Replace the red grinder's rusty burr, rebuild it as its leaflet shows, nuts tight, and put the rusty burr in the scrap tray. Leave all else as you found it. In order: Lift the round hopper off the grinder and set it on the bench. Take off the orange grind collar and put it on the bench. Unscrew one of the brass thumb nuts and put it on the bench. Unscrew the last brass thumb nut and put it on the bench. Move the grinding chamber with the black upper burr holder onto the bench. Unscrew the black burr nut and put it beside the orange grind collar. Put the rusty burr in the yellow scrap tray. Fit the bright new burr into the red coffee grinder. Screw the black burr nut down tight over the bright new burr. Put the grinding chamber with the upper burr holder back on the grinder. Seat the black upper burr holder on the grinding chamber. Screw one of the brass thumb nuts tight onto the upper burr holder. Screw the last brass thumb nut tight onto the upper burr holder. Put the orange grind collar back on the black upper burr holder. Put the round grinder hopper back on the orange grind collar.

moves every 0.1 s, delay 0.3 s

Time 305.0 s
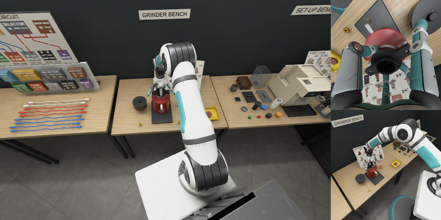C555 R491703431500600500494500600069t500458646i596469643m525535646r476534646l400467640e510578352

R501500499
R501501499
R501502499
R501503499
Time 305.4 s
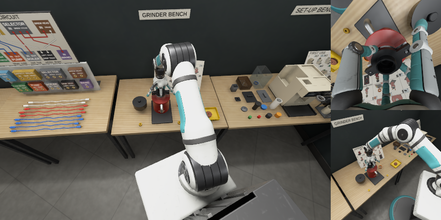C555 R490703431500600500494500600069t500458646i596469643m525535646r476534646l400467640e510578352

R501504499
R501503499
R501502499
R501501499
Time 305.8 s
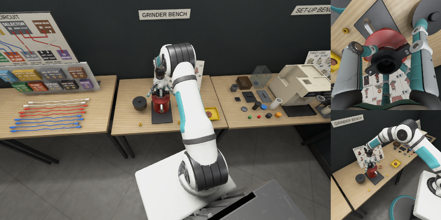C555 R491705431500600500494500600069t500458646i596469643m525535646r476534646l400467640e510579352

hold
hold
hold
Rt500509498i502499499m496492498r504493498
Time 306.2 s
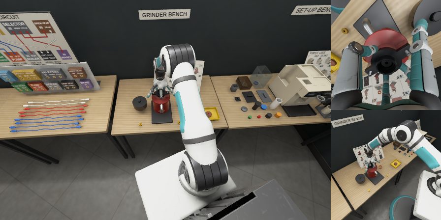C555 R491706431500600500494500600069t500458646i596469643m525535646r476534646l400467640e510580353

R500498499t500501500i501500500m500500501r500499500
Rt500499500m500501500r500501500
R501498499
Rt500500499m501500500r500501500
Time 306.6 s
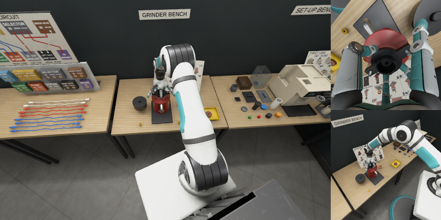C555 R491706431500600500494500600069t500457646i596468643m525535646r476534646l400467640e510580353

Rt500499500i502499499m501501500r499501500l499500499
Rt500495500i505498497m503504500r496504500l497499498
Rt500491500i507498495m505507499r494506500l492498494
Rt500492500i511497492m505506500r495506500l492497493
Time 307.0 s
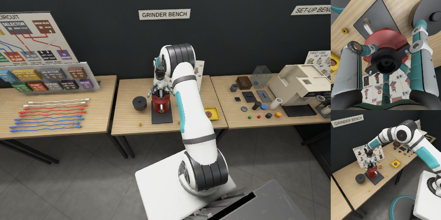C555 R491706431500600500494500600073t500456646i595469643m526537647r475536646l400467640e510580353

Ri508498494
R500497499i512496490l496499497
R501487499l496499497
R501477499i507498494
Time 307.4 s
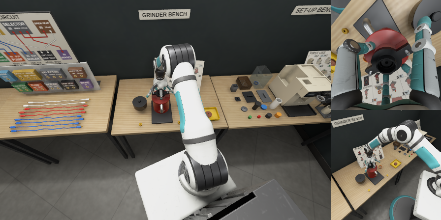C555 R491706431500600500494500600089t500447646i602467639m531543646r470542646l394465635e510580353

R501474499l496499497
R500478500l496499496
R501487500
R501495499l496499496
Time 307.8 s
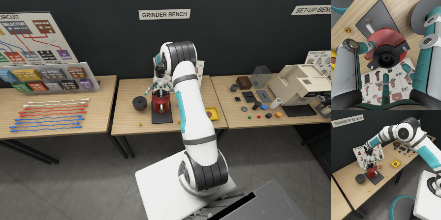C555 R491699431500600501494499600091t500446646i612464630m532543647r469543646l391465633e510577351

R501499499l498499498
hold
Rr499501501l496499497
Rt500494502i496501503m503505501r496505502l500500499
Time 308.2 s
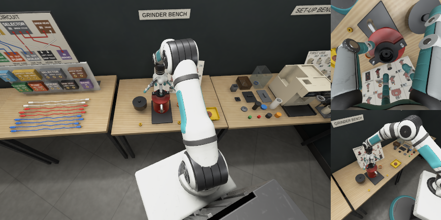C555 R491695431500600500494500600091t500446646i613464629m532543647r469543646l391465632e511574349

Rt500483504i488504510m510514503r490514503l509503507
Rt500474502i479506514m516523501r484523501l519506513
Rt500472498i478507513m517523498r483523498l522507513
Ri484505509m512516497r488516497
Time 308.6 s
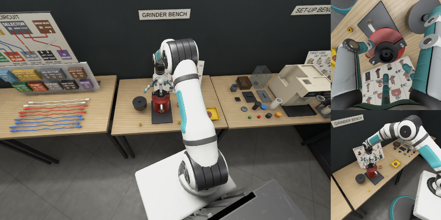C555 R491695431500600500494500600099t500442648i610464632m534546648r466546648l391465632e511574349

Rt500489498i492503504m506508498
Rt500496499
Rt500499500
R499498498500499500500t500503500i498501500m499498500r501499500l503501501
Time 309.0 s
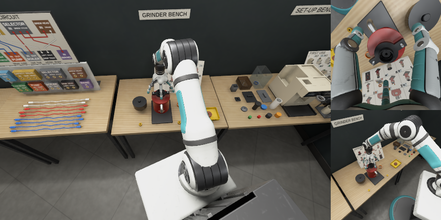C555 R491695431500600500494500600158t500412647i588471646m552571647r448571647l413472646e511574349

R493492491500497500500t500506500i494502500m497496500r503496500l506502500
R484486482500494500500t500509500i492502500m495493500r505493500l509503500
R471488470500492500500t500510500i491503500m494492500r506492500l509503500
R461495460500492500500t500509500i491503500m494492500r506492500l509503500
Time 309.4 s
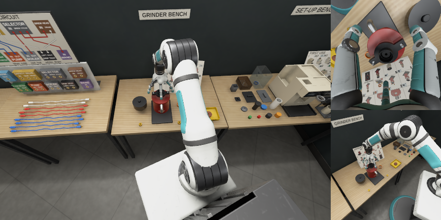C555 R490694431500600500493500600158t500411647i585473647m552572647r448572647l415473647e510574349

R457499456500492500500t500507500i490503500m494492500r506492500l510503500
R458502456499490500500t500506500i490503500m494492500r506492500l510503500
R460512457499489500500t500505500i490503500m494491500r506491500l511503500
R462522460500488501500t500506500i490503500m494491500r506491500l511503500
